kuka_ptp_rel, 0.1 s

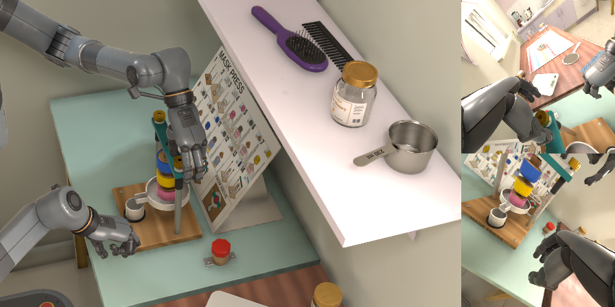R joints -24 56 -49 130 -25 -55 75, 310 -188 81, 0 0 -100, 100 0 0, 29, tips 16 24 123, 26 70 125, 6 69 124, -13 40 67. L joints 41 15 -47 103 51 -76 -10, 482 -128 256, 0 0 -100, -17 98 0, 72, tips 17 -2 123, 28 -90 125, 6 -91 124, -13 -41 65. Torso joints 762. Base. Camera 139 -1202 1350, 29 67 -68, 94 -32 8

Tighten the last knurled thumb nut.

L: PTP_REL {A1 0.20, A2 -0.17, A3 -0.01, A4 -0.39, A5 0.05, A6 0.10, A7 -0.08}
L: GRIP(71.8)
L: SET_ring({ring_x 0.2, ring_y 0.3, ring_z 1.0})
